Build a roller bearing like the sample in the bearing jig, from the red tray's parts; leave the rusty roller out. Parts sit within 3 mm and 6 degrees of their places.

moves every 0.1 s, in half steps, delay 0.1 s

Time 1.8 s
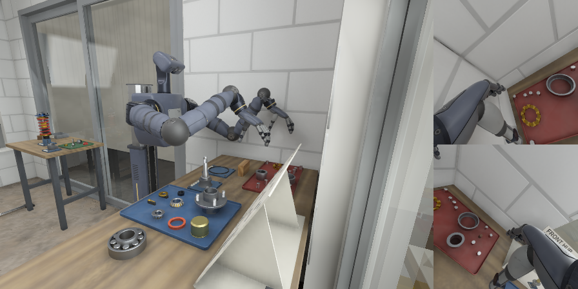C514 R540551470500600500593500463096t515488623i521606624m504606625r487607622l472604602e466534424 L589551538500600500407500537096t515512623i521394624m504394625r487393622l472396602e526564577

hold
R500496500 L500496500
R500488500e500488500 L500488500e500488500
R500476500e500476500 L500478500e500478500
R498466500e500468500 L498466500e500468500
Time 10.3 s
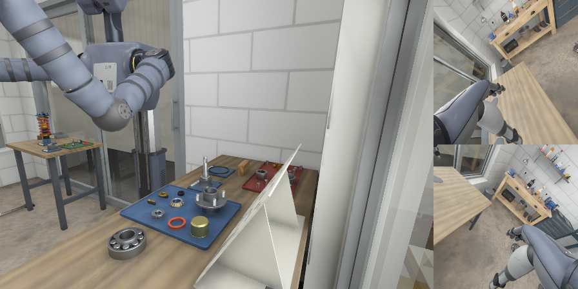C514 R325503375500600500464500407096t515488623i521606624m504606625r487607622l472604602e278485448 L394503328500600500536500593096t515512623i521394624m504394625r487393622l472396602e433516390

B500500527
R502504492 L502504494 B500500534
L504504496 B500500541
B500500548
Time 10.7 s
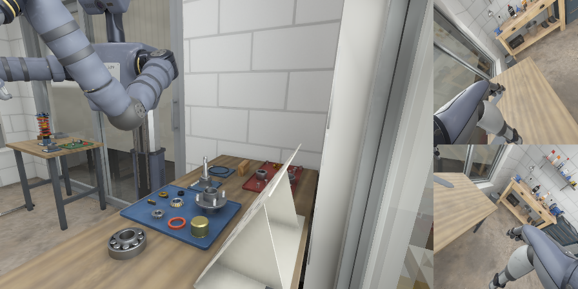C514 R338503368500600500474500403096t515488623i521606624m504606625r487607622l472604602e284485437 L411503328500600500526500597096t515512623i521394624m504394625r487393622l472396602e444516394

R504496504 L504496504 B500500555
B500500561
L502500500 B500500566
B500500570
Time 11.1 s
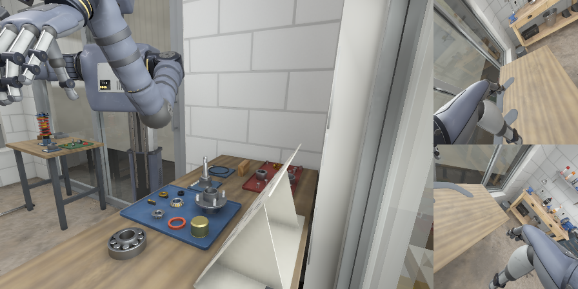C514 R363503359500600500492500400096t515488623i521606624m504606625r487607622l472604602e298485416 L443503333500600500508500600096t515512623i521394624m504394625r487393622l472396602e462516404

R502500500 L502500500 B500500573
B500500576
L502498504 B500500579
B500500581
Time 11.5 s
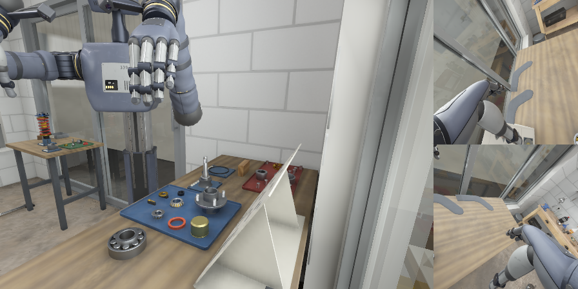C514 R392503355500600500513500401096t515488623i521606624m504606625r487607622l472604602e313485400 L476503345500600500487500599096t515512623i521394624m504394625r487393622l472396602e478516416

B500500581
B500500581
B500500579
B500500577
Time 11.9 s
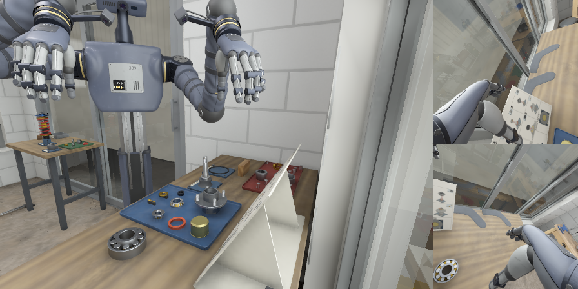C514 R433503358500600500540500408096t515488623i521606624m504606625r487607622l472604602e348485378 L516503373500600500460500592096t515512623i521394624m504394625r487393622l472396602e499516445

B500500574
B500500571
B500500566
B500500560
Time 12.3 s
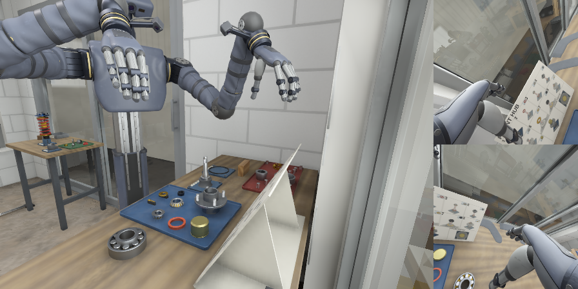C514 R460503368500600500557500418096t515488623i521606624m504606625r487607622l472604602e369485371 L538503398500600500443500582096t515512623i521394624m504394625r487393622l472396602e507516462

B500500554
L498498498 B500500548
B500500542
L498500498 B500500534
